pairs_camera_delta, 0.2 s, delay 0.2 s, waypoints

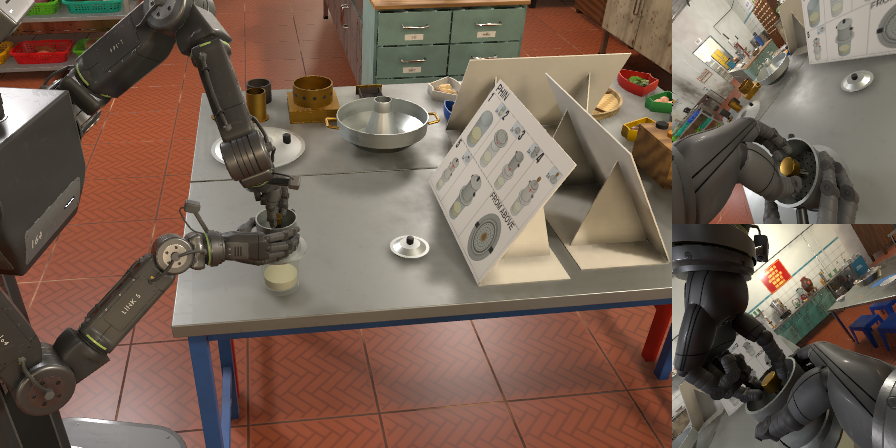R -112 4 1262, 52 -36 77, 85 28 -44, 72, tips 13 -4 104, 18 81 105, 3 81 105, -10 81 102, -23 78 90. L -111 -14 1253, 1 83 55, -20 54 -82, 27, tips 13 -19 104, 20 -60 106, 5 -59 105, -8 -34 56, -18 -33 50. Base. Camera 836, 0 -84 -55

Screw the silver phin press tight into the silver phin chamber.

R: position x=+0 y=+0 z=+1 rotation rx=-0.1 ry=-0.5 rz=-0.2 grip=-15 thumb thumb_x=-1 thumb_y=+21 thumb_z=+1 index index_x=+0 index_y=-10 index_z=+2 middle middle_x=+0 middle_y=-6 middle_z=+0 ring ring_x=+1 ring_y=-4 ring_z=+1 little little_x=+0 little_y=+0 little_z=+0 | L: position x=-1 y=+1 z=-1 rotation rx=+0.3 ry=-4.3 rz=-2.5 grip=+1 thumb thumb_x=+0 thumb_y=+0 thumb_z=+0 index index_x=+1 index_y=-1 index_z=+0 middle middle_x=+1 middle_y=-1 middle_z=+0 ring ring_x=+0 ring_y=+0 ring_z=+0 little little_x=+0 little_y=+0 little_z=+0 | base forward=+0 left=+0 turn_left=+0.0
